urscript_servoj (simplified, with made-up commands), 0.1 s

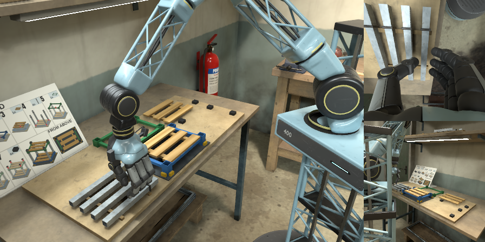R joints 41 42 36 107 -35 43 -107, 680 -161 106, -1 0 -100, -52 85 0, 27, tips 0 -26 176, 30 24 178, 0 24 178, -30 25 178. Torso joints 564. Base. Camera 831 584 718, -36 -81 -47, -91 41 -2
servoj([0.7206, 0.7402, 0.6211, 1.8629, -0.6178, 0.7469, -1.8731])
rq_move(210)
set_thumb([0.000, -0.026, 0.176])
set_index([0.030, 0.024, 0.178])
set_middle([0.000, 0.024, 0.178])
set_ring([-0.030, 0.025, 0.178])
set_torso([0.564])
set_base([0.000, 0.000, 0.0000])

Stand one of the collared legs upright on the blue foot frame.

servoj([0.7016, 0.7662, 0.5937, 1.8772, -0.6462, 0.6954, -1.8478])
rq_move(208)
set_index([0.030, 0.025, 0.178])
set_middle([0.000, 0.025, 0.178])
set_base([0.000, 0.000, -0.0003])
